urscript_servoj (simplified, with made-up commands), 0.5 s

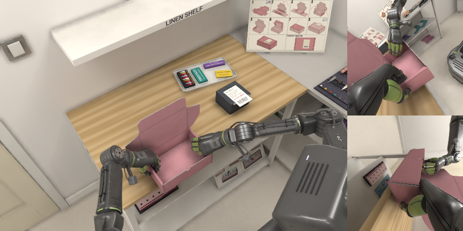R joints 63 48 -82 108 45 -32 -29, 542 -104 812, 71 -4 -71, 5 100 -2, 6, tips 15 41 123, 21 61 125, 4 62 124, -13 63 121, -27 68 109. L joints 74 33 -75 65 113 -73 -69, 549 131 832, -1 -6 -100, 5 100 -7, 10, tips 15 -34 124, 21 -59 125, 4 -58 126, -12 -58 122, -27 -58 109. Torso joints 342. Base. Camera 3 340 1846, 55 -33 -77, -57 -82 -6
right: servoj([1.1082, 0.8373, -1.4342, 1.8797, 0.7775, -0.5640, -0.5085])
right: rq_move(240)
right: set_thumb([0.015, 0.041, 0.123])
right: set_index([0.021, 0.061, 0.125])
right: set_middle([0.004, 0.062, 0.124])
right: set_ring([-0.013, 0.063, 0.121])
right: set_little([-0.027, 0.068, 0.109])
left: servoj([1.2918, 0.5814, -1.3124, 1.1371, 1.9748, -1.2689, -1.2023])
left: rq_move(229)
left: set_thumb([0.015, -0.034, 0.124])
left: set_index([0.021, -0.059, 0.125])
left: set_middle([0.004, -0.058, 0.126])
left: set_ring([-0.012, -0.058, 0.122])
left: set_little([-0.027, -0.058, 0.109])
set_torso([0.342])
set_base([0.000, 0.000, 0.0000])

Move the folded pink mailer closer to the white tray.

right: servoj([1.1101, 0.8392, -1.4355, 1.8767, 0.7817, -0.5637, -0.5112])
right: rq_move(254)
right: set_thumb([0.016, 0.047, 0.121])
right: set_index([0.021, 0.055, 0.123])
right: set_middle([0.005, 0.059, 0.123])
right: set_ring([-0.012, 0.061, 0.121])
left: servoj([1.2923, 0.5815, -1.3129, 1.1342, 1.9734, -1.2708, -1.2015])
left: rq_move(255)
left: set_thumb([0.015, -0.040, 0.124])
left: set_index([0.021, -0.057, 0.125])
left: set_middle([0.004, -0.059, 0.125])
left: set_ring([-0.012, -0.060, 0.122])
left: set_little([-0.027, -0.056, 0.109])
set_base([0.000, 0.000, 0.0002])
